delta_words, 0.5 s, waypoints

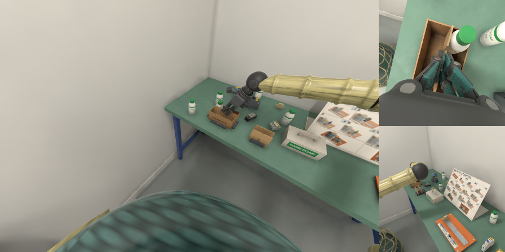R 218 485 575, -35 91 21, 62 5 78, 2. Base. Camera 557, 0 73 68, 100 0 0

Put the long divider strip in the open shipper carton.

R right 0 open 18 B500500500
